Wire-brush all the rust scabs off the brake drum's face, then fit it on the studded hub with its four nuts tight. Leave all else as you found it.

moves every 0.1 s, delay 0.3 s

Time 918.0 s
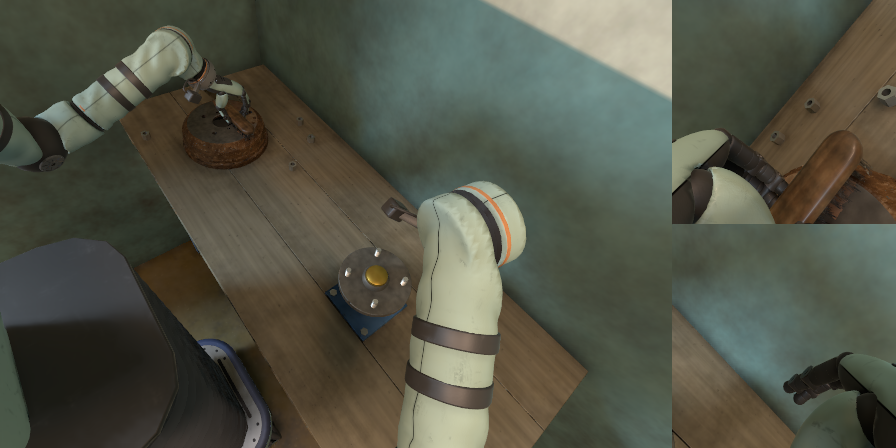C555 R554605306500600500579500561081t513490603i518589604m503590605e522592226 L452637421500600500415500447023t516478604i518442605m500443605e383609360

L495501507i500528488
L513501475501501500500i504532485
L521501460t500464482i502531486e502517479
L522501457i498527489
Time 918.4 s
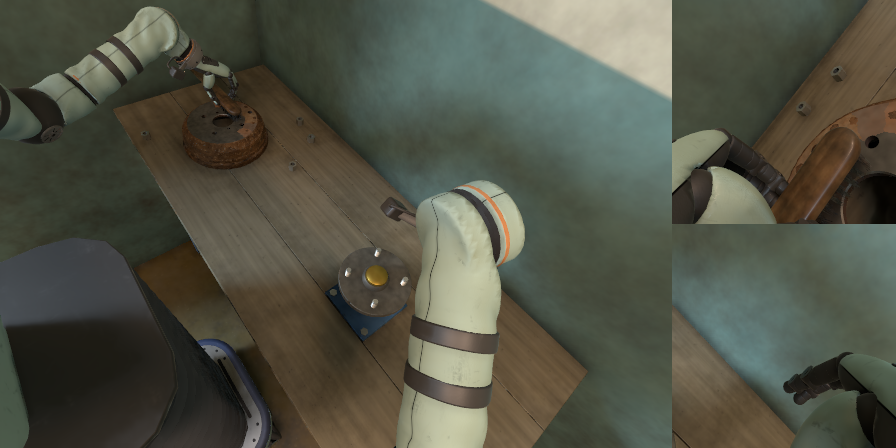C555 R554605306500600500579500561081t513490603i518589604m503590605e522592226 L444637435500600499412500452022t517477604i514441605m500443605e382603367

L523501457
L522501460i499528488m502513495
L516500472t507463481m504515494
hold
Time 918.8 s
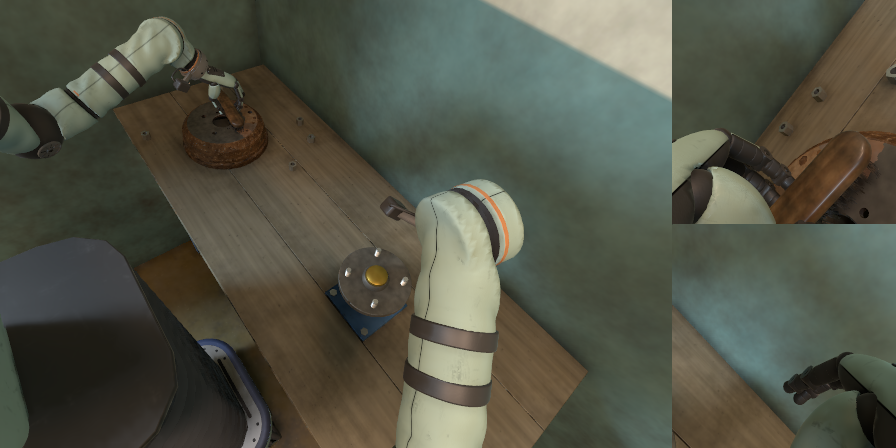C555 R554605306500600500579500561081t513490603i518589604m503590605e522592226 L451637421500600501412500452023t512477604i515441605m500442605e382610358

hold
L499500499
L498500502
L490501515499502500500
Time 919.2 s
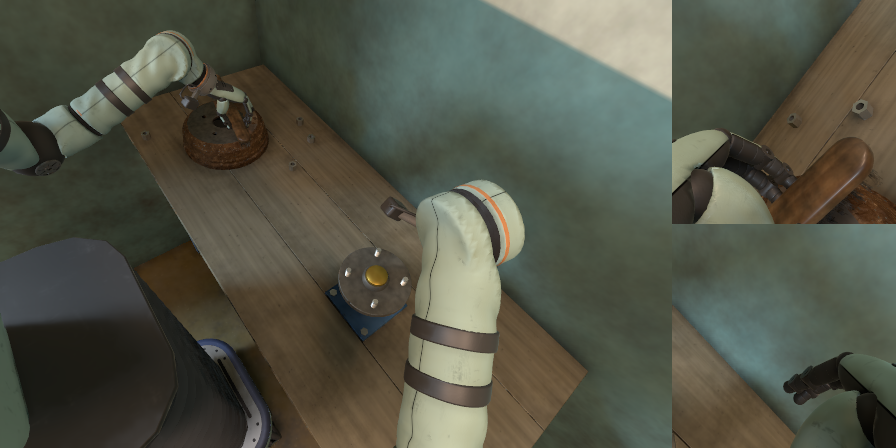C555 R554605306500600500579500561081t513490603i518589604m503590605e522592226 L457637412500600500412500452023t512478604i521443605m505441606e383612355

L481502530500504500500
L477502539500504500500e498487519
L477502542500504500500t507462480i495527488m499516493
L478502543500505500500
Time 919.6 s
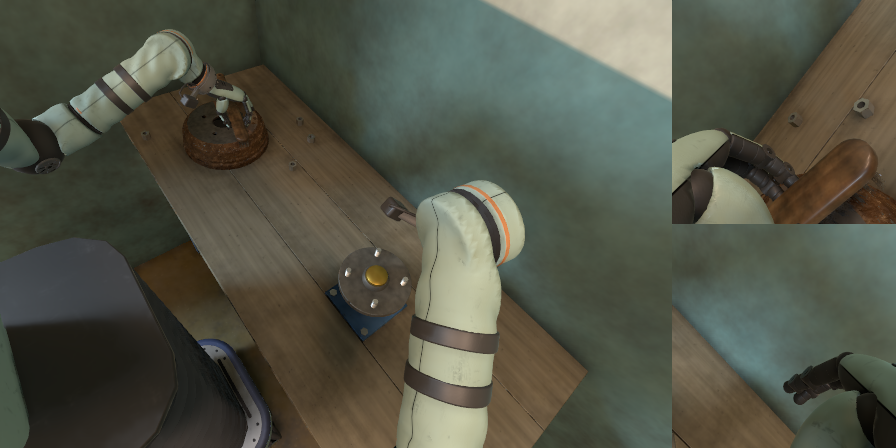C555 R554605306500600500579500561081t513490603i518589604m503590605e522592226 L453637418500600500411500455023t512478604i522443605m505441606e382609359

L482502537500504500500
L497502504500502500500
L512502469
L519502451e496521474
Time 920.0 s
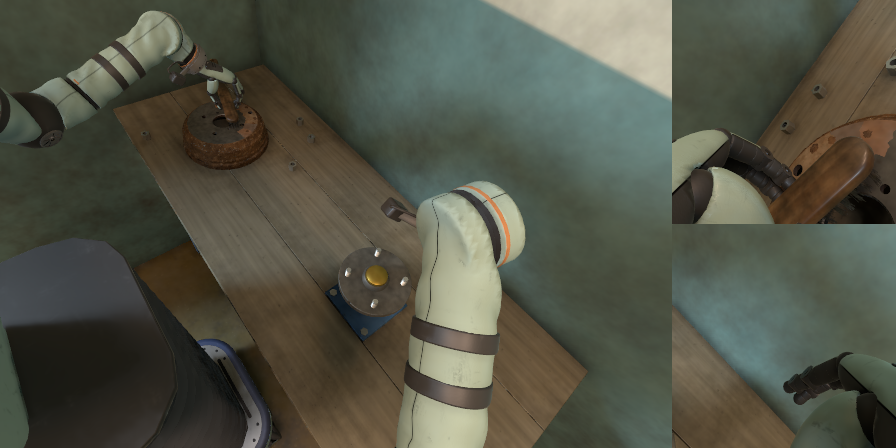C555 R554605306500600500579500561081t513490603i518589604m503590605e522592226 L445637435501600499408500461023t514478604i518442605m504442605e383602369

L518502453e499519475
L504502489t507462480m500514495
L487502529
L478502549
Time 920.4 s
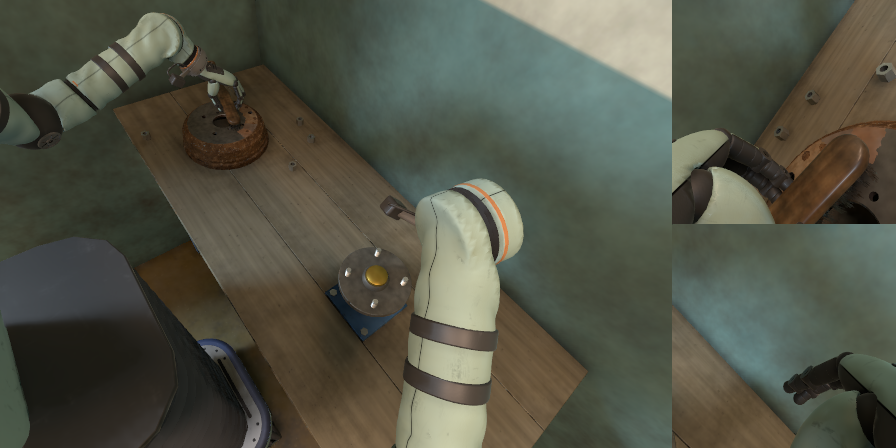C555 R554605306500600500579500561081t513490603i518589604m503590605e522592226 L451637422500600500408500461023t513478604i517442605m504442605e381608360

L478502546
L494502509
L511502470t499462480m500511496e497515482
L519502450e497522473
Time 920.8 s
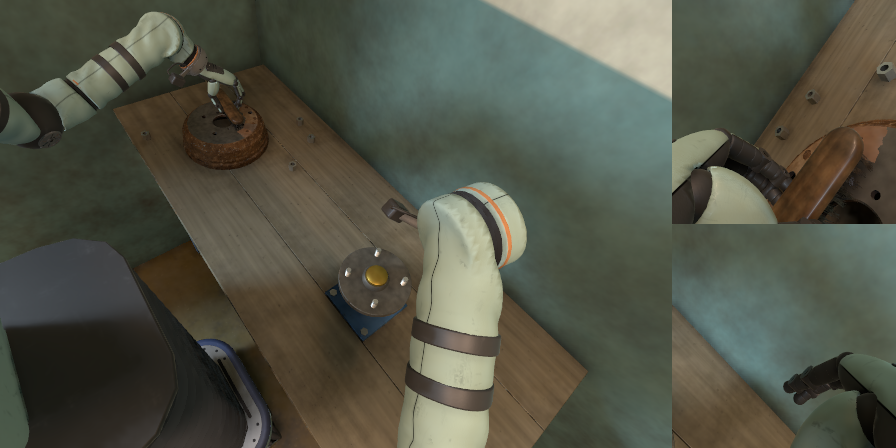C555 R554605306500600500579500561081t513490603i518589604m503590605e522592226 L446637435501600499408500462022t520478604i517442605m504444605e383602369

L519501453t498462481
L504502489
L489502526m501513494
L478502548
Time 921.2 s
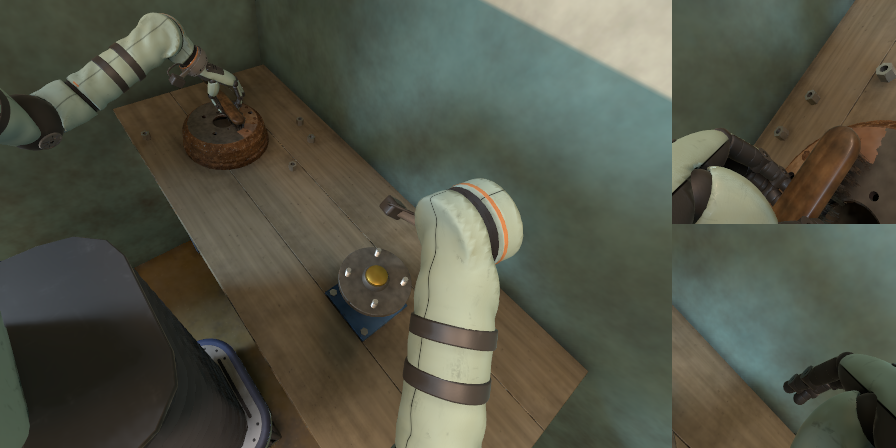C555 R554605306500600500579500561081t513490603i518589604m503590605e522592226 L451637420500600501408500461023t516478604i516442605m503444605e381608361

L479502545
L494502509
L511502470e497515482
L519502450e497522473
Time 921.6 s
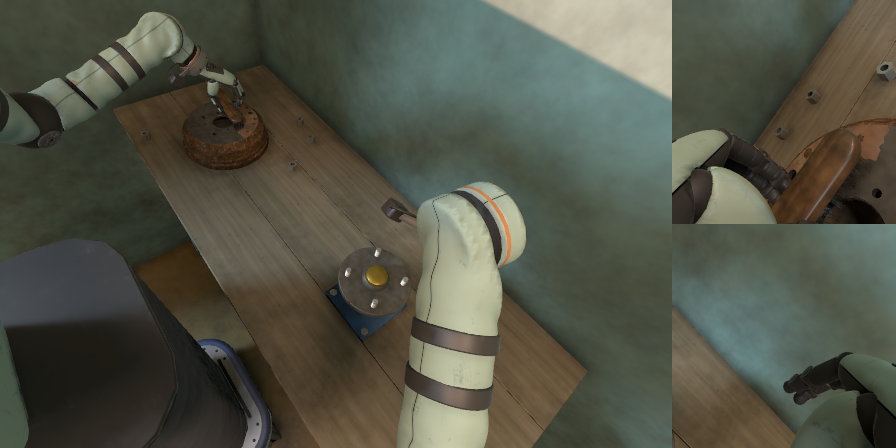C555 R554605306500600500579500561081t513490603i518589604m503590605e522592226 L446637435501600499408500462023t516478604i517442605m504444605e383602369

L519501453t505462480i500527488
L504500490
L487501529
L478501548
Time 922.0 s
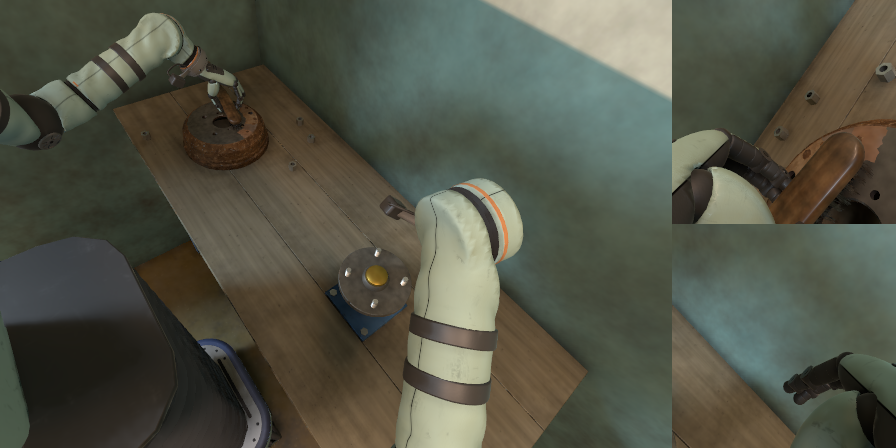C555 R554605306500600500579500561081t513490603i518589604m503590605e522592226 L451637421500600500408500461021t513477604i517443605m505443605e381608360

L478501545
L494501509
L512500469e498515483
L520500450e497522473
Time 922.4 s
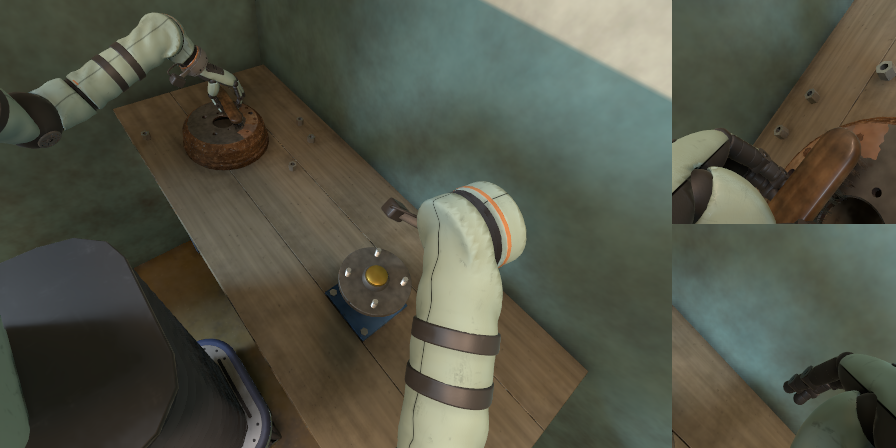C555 R554605306500600500579500561081t513490603i518589604m503590605e522592226 L446637433500600499408500461021t516477604i516443605m505444604e383602369

L520500453500501500500
L505500489500504500500
L490501529500507500500
L484501549
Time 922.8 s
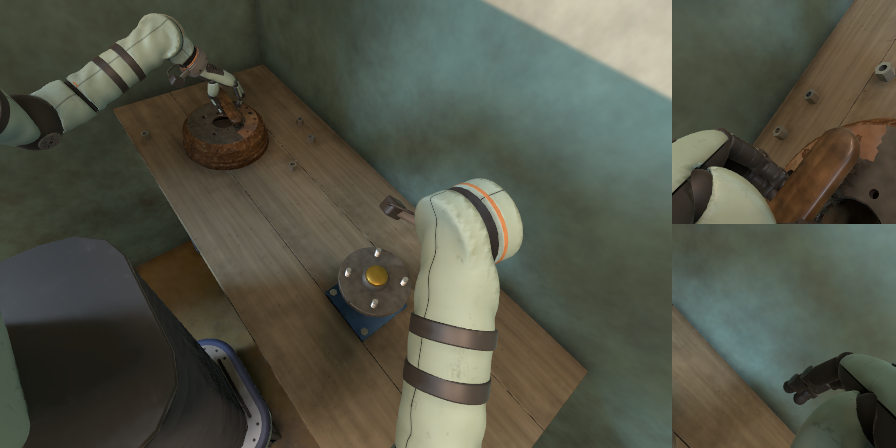C555 R554605306500600500579500561081t513490603i518589604m503590605e522592226 L452637419500600500408500462021t516477604i516443605m505444604e381608361

L486500546500502500500
L500500509
L515500469e498515483
L522500450e496523474
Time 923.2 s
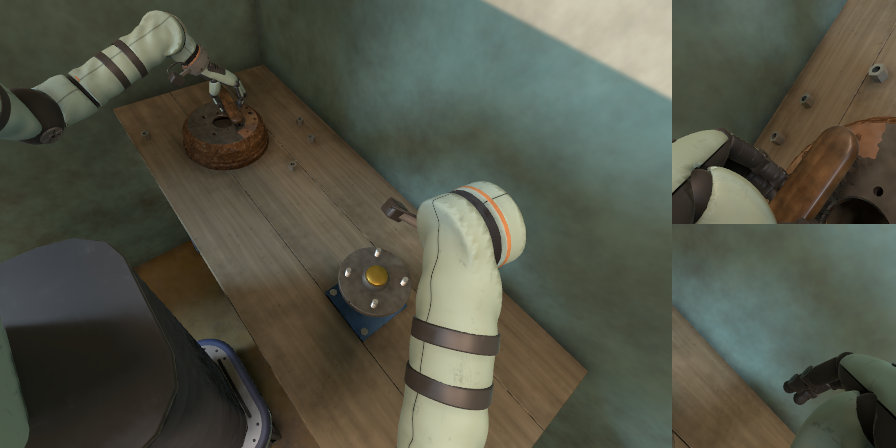C555 R554605306500600500579500561081t513490603i518589604m503590605e522592226 L447637436500600499405500468021t517477604i516443605m505445604e385600371

L520500453t504463480m499512495e498518477
L507500490
L493500531
L487501550
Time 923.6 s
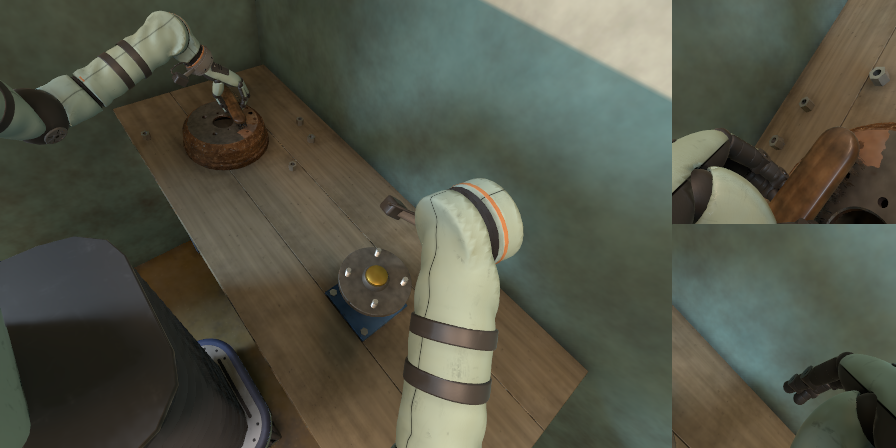C555 R554605306500600500579500561081t513490603i518589604m503590605e522592226 L454637420500600500405500468021t516477604i516443605m504445604e383607363

L487500546
L499500508t501463481m501510496
L513500468
L519500448e493525473
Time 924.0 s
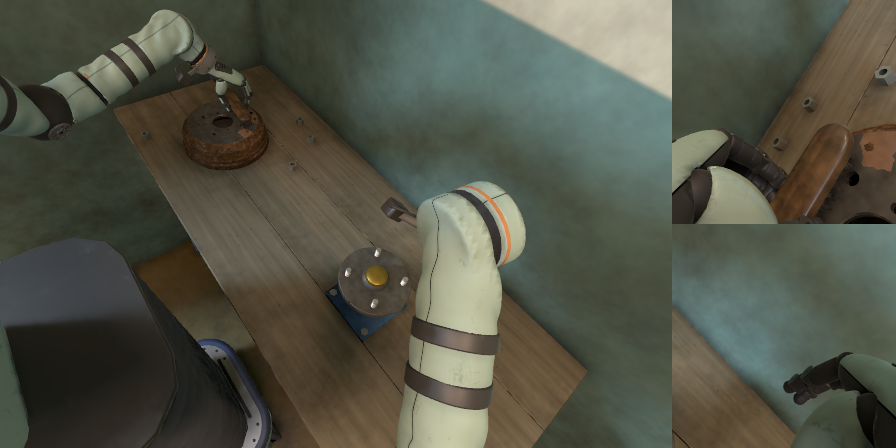C555 R554605306500600500579500561081t513490603i518589604m503590605e522592226 L451637437500600499405500468020t519477603i516443605m503446604e388599372

L518500451
L507500486
L495500523
L490500541
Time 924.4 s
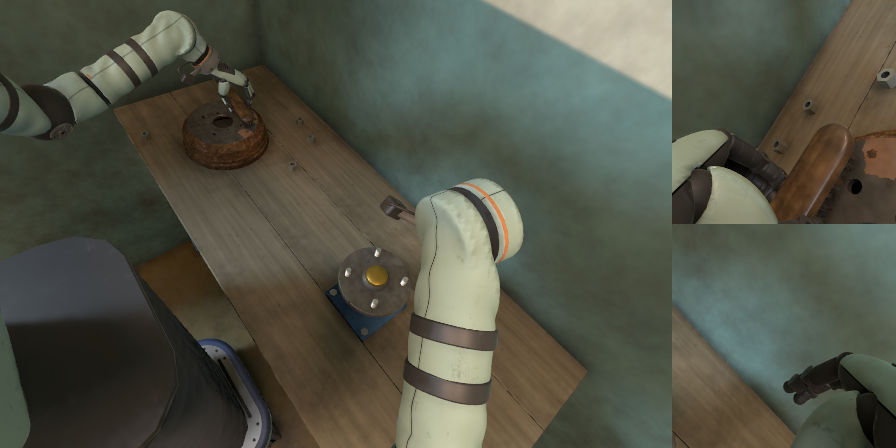C555 R554605306500600500579500561081t513490603i518589604m503590605e522592226 L457637421500600500405500468020t519477604i516443605m503446604e386606364

L491500537t499464481
L501500503
L514500466
L520500448e496523474
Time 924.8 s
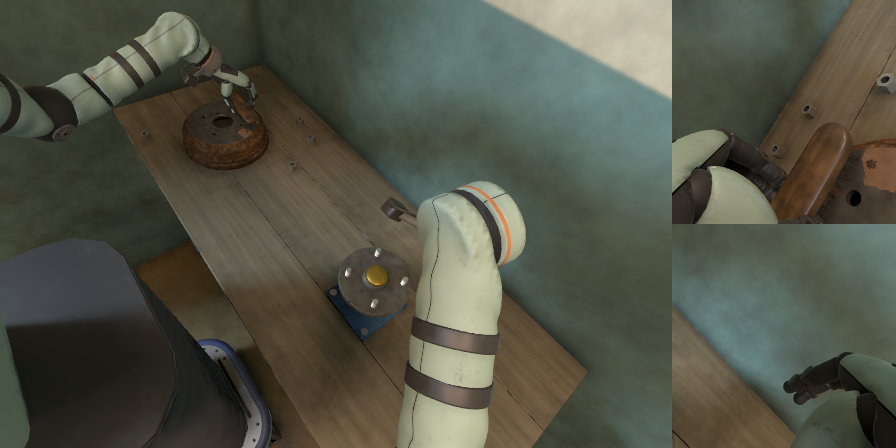C555 R554605306500600500579500561081t513490603i518589604m503590605e522592226 L455637434500600499405500469020t520477603i516443605m503446604e390600371

L518500452
L505500489
L490500529
L482500548
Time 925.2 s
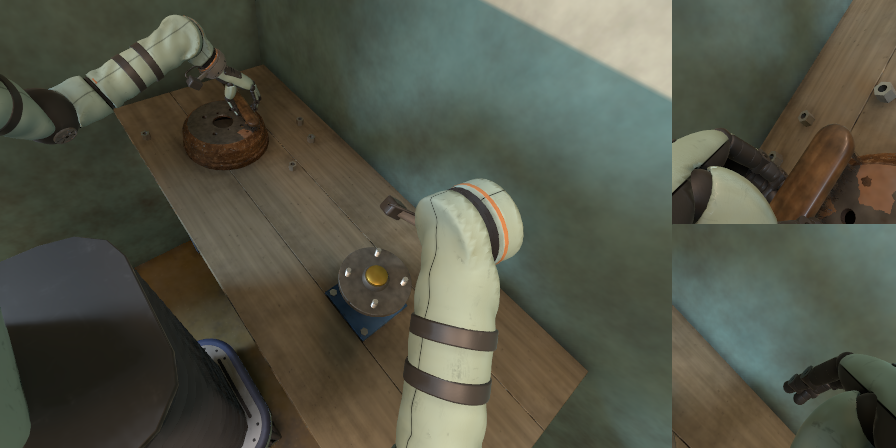C555 R554605306500600500579500561081t513490603i518589604m503590605e522592226 L461637420500600500405500468020t518477603i516443605m503445604e388607363

L483500544
L496500507
L510500467
L517500447e494524473
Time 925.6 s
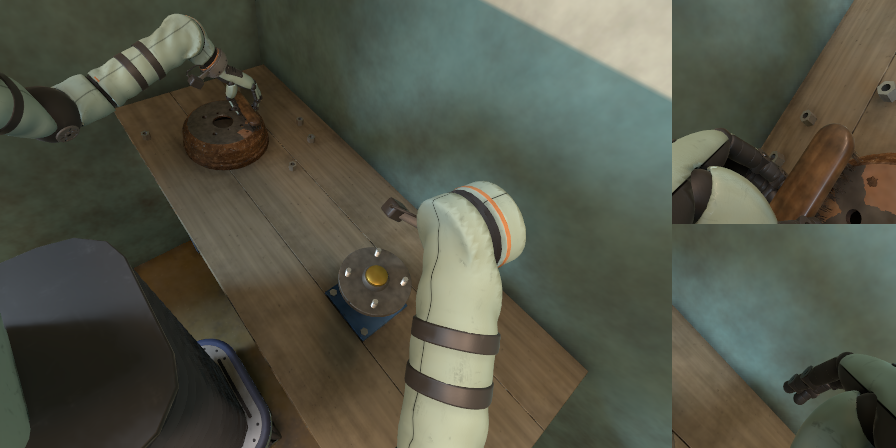C555 R554605306500600500579500561081t513490603i518589604m503590605e522592226 L457637434500600499405500469020t518477603i516443605m503445604e391599371

L516499451t499464481
L503500489
L489500529
L482500548
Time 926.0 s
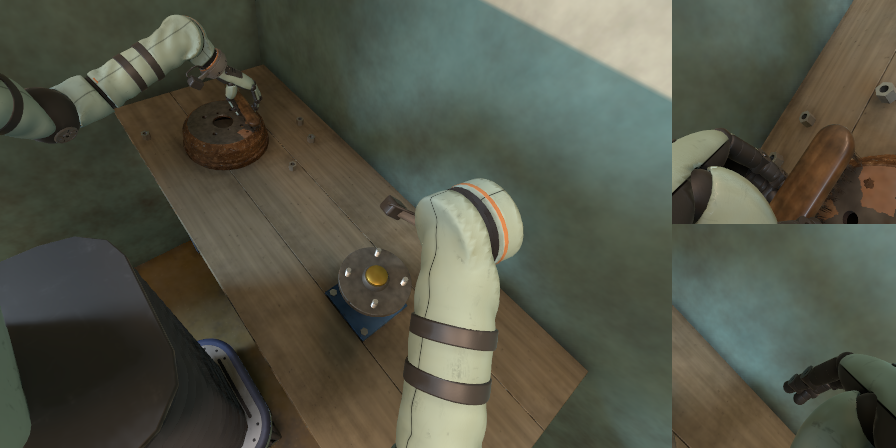C555 R554605306500600500579500561081t513490603i518589604m503590605e522592226 L462637418500600500405500468020t518477604i516443605m503445604e388607363

L483500545
L496500507
L511500466
L518499447e494524473
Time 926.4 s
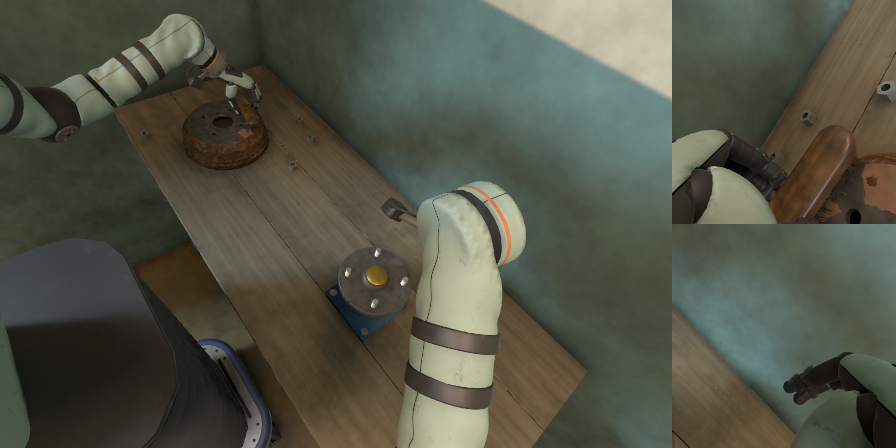C555 R554605306500600500579500561081t513490603i518589604m503590605e522592226 L456637434500600499405500469020t517477603i516443605m503445604e391599371

L517499451
L505500488
L493500529
L487500549
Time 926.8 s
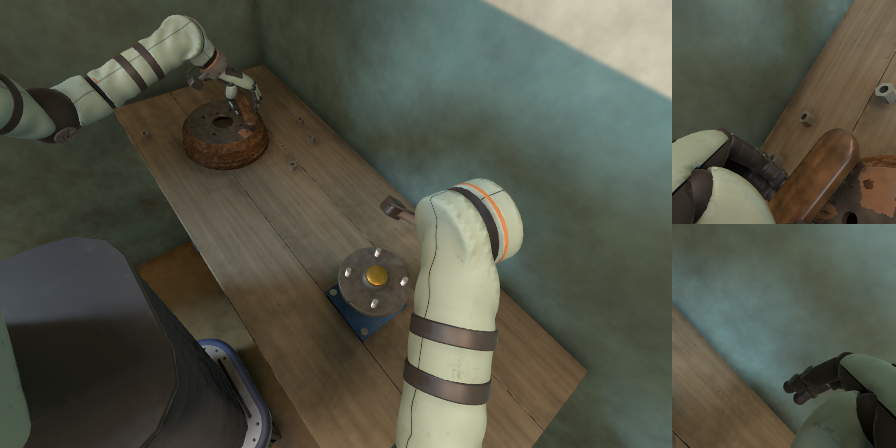C555 R554605306500600500579500561081t513490603i518589604m503590605e522592226 L462637418500600500405500468021t514477603i516443605m503444605e388607363

L486500549
L490500530
hold
Lt504464481m500513495
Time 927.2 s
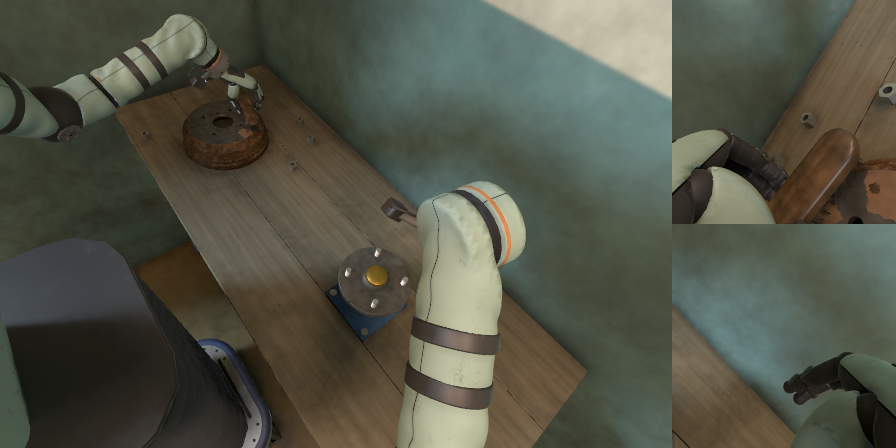C555 R554605306500600500579500561081t513490603i518589604m503590605e522592226 L458637435500600499405500469021t514477603i516443605m503444605e392599372

hold
L501500495
L507501480
L514502464
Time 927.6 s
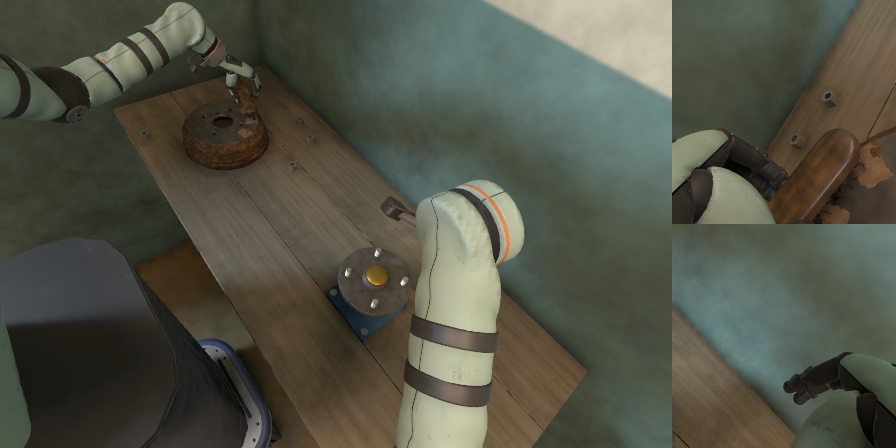C555 R554605306500600500579500561081t513490603i518589604m503590605e522592226 L457637438500600500405500468021t515477603i516443605m503444605e393597373

L517502456e497521477
L515502460
L504502489
L492502520
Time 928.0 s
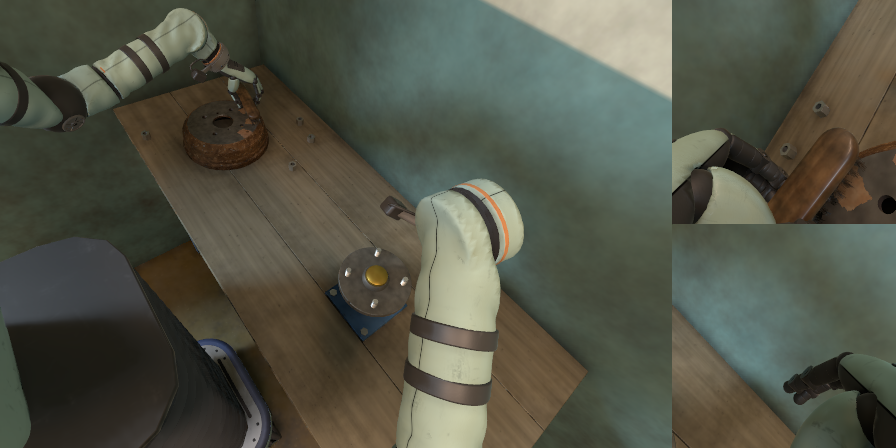C555 R554605306500600500579500561081t513490603i518589604m503590605e522592226 L462637426500600500405500468021t515477603i516443605m502444605e391603367

L486502535
L487502533
L497502506
L508498475
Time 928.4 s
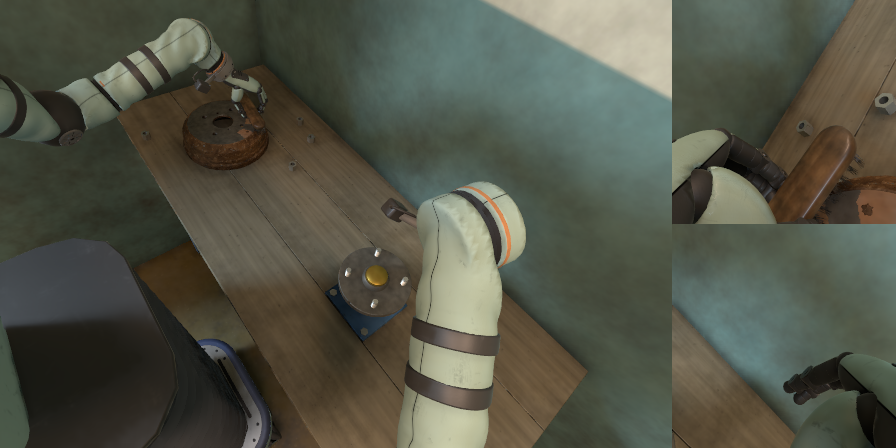C555 R554605306500600500579500561081t513490603i518589604m503590605e522592226 L462637428500600500405500468020t517477603i516443605m502445604e392601369

L513498460
L512498463
L502498491
L492499522
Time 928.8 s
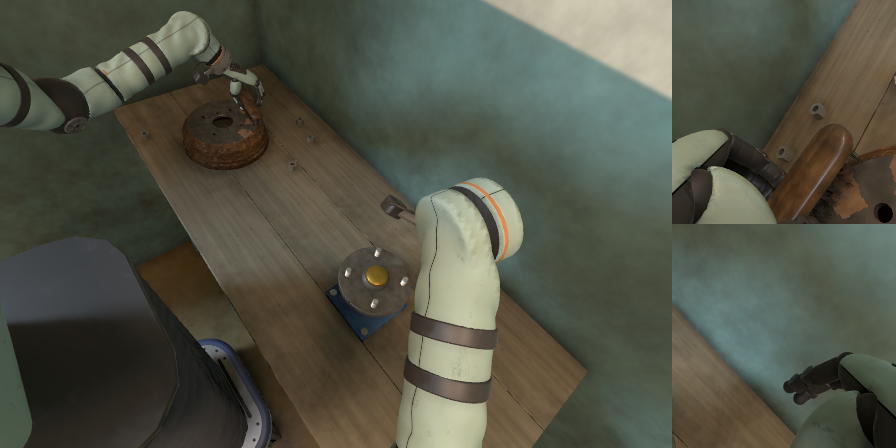C555 R554605306500600500579500561081t513490603i518589604m503590605e522592226 L462639425500600500405500468017t517475603i516444604m502446604e391604367

L487499537
L487499533
L497498505e504499501
L507498475e498513486
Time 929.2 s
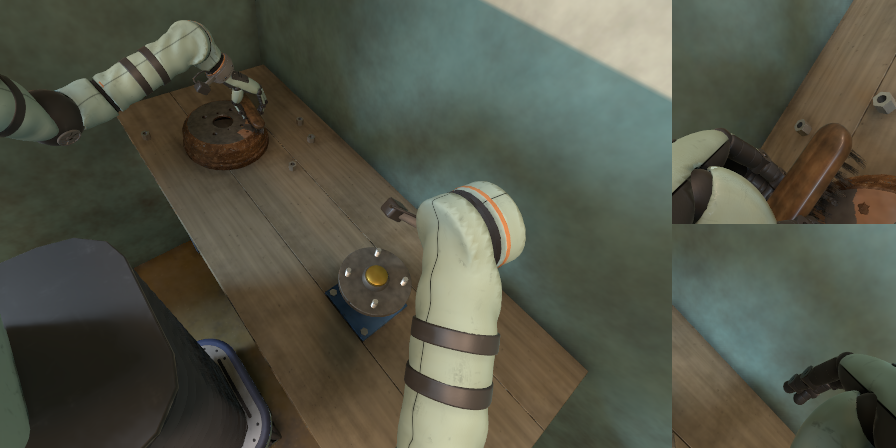C555 R554605306500600500579500561081t513490603i518589604m503590605e522592226 L461638430500600500405500468017t517475603i516444604m502446604e392601370

L513498461
L512498464
L502499492
L491499523
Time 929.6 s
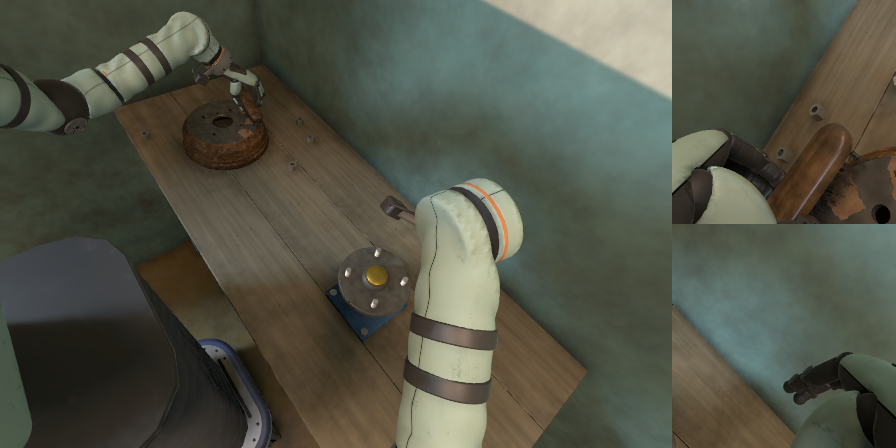C555 R554605306500600500579500561081t513490603i518589604m503590605e522592226 L462638425500600500405500468017t517475603i516444604m502446604e391604366

L486499537
L487499534
L497499505
L508498475
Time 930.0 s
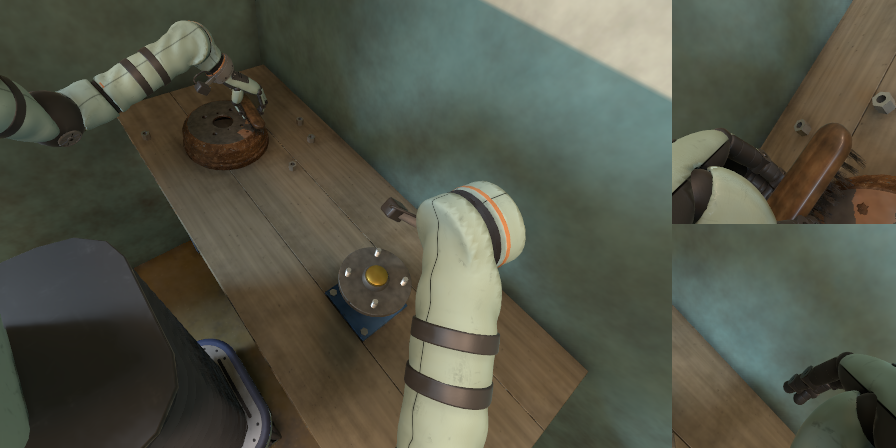C555 R554605306500600500579500561081t513490603i518589604m503590605e522592226 L461638430500600500405500468017t517475603i516444604m502446604e392601369

L513498461
L512498464
L502498492e503504496
L492499522t501466482
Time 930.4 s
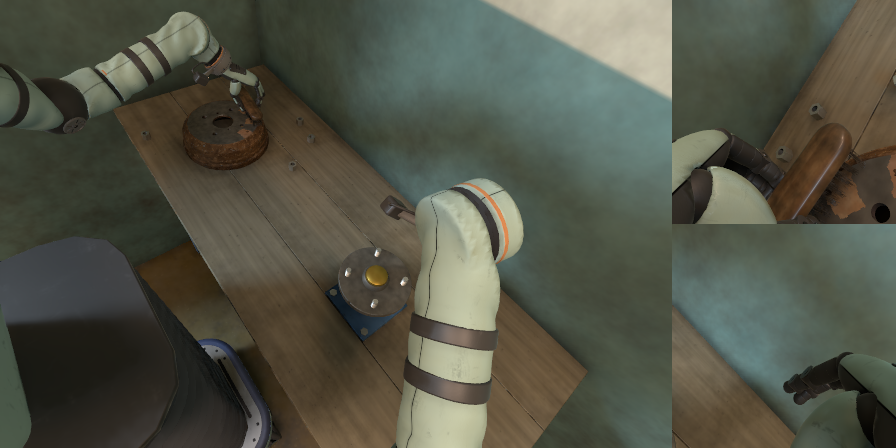C555 R554605306500600500579500561081t513490603i518589604m503590605e522592226 L462639425500600500405500468017t517475603i516444604m502446604e390604367

L487499536
L486498536
L491498521
L496498506
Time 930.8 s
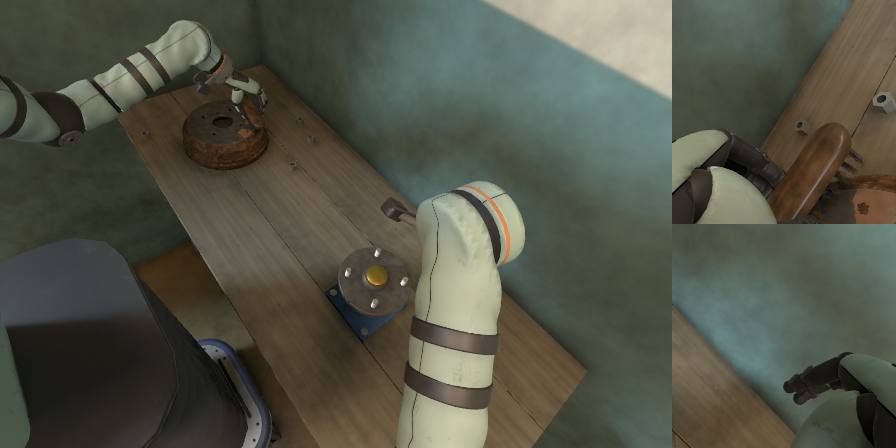C555 R554605306500600500579500561081t513490603i518589604m503590605e522592226 L462639428500600500405500468017t517475603i516444604m502446604e392601369

hold
hold
L499494495
L497490491501500501500
